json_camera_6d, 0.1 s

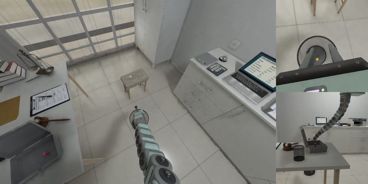R 4 236 1126, -1 6 100, 85 -52 4, 44. Base. Camera 1551, 0 -54 -84
{"arm": {"position": [0.004, 0.236, 1.126], "rotation": [-0.524, -0.851, 0.041, 0.852, -0.523, 0.039], "gripper": 0.044}, "base": [0.000, 0.000, 0.000]}

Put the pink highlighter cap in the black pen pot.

{"arm": {"position": [0.004, 0.226, 1.110], "rotation": [-0.524, -0.851, 0.042, 0.852, -0.523, 0.039], "gripper": 0.044}, "base": [0.000, 0.000, 0.000]}
